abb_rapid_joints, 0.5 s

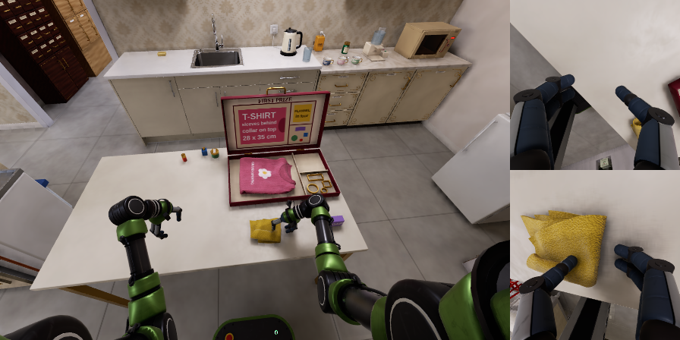R joints 12 12 68 57 -94 75, 518 -172 30, 0 32 -95, -1 -95 -32, 54, tips 0 -35 145, 12 36 147, -12 37 147. L joints 18 3 111 34 -90 129, 502 293 183, 0 0 -100, 76 -65 0, 59, tips 0 39 145, 12 -37 146, -12 -37 146. Torso joints 734. Base. Head -6 49. Camera 112 -8 937, 65 -7 -75, -10 -100 0
T_ROB_R: MoveAbsJ [11.7,11.8,68.2,57.2,-94.3,75.5], vmax, fine, tool0;
T_ROB_R: g_MoveTo 53.8;
T_ROB_R: Set_thumb [0.0,-34.7,145.4];
T_ROB_R: Set_index [11.5,35.8,146.9];
T_ROB_R: Set_middle [-11.5,36.5,146.7];
T_ROB_L: MoveAbsJ [18.1,2.8,111.1,33.5,-90.1,128.5], vmax, fine, tool0;
T_ROB_L: g_MoveTo 59.3;
T_ROB_L: Set_thumb [0.0,39.1,145.2];
T_ROB_L: Set_index [11.5,-37.1,146.5];
T_ROB_L: Set_middle [-11.5,-37.5,146.5];
Set_torso [733.5];
Set_base [0.0,0.0,0.0];
Set_head [-5.7,48.8];

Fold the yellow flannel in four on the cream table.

T_ROB_R: MoveAbsJ [10.7,11.0,72.3,51.8,-94.1,78.5], vmax, fine, tool0;
T_ROB_R: g_MoveTo 50.9;
T_ROB_R: Set_thumb [0.0,-35.1,145.7];
T_ROB_R: Set_index [11.5,33.2,146.8];
T_ROB_R: Set_middle [-11.5,33.1,146.4];
T_ROB_L: g_MoveTo 59.4;
T_ROB_L: Set_thumb [0.0,38.8,145.2];
T_ROB_L: Set_index [11.5,-37.5,146.5];
T_ROB_L: Set_middle [-11.5,-37.8,146.5];
Set_base [0.2,0.0,0.0];
